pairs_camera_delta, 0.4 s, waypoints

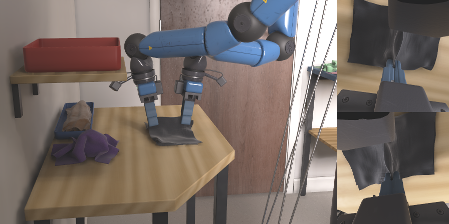R 51 23 1262, -15 96 24, -15 -26 95, 4. L -46 27 1248, 18 94 29, 15 26 -95, 4. Base. Camera 402, 0 -96 -27

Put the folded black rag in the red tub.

R: position x=-4 y=-115 z=-1 rotation rx=+5.6 ry=-22.2 rz=-1.6 grip=-2 | L: position x=+10 y=-106 z=-34 rotation rx=+5.9 ry=-21.9 rz=-3.4 grip=-2 | base forward=+0 left=+0 turn_left=+0.0
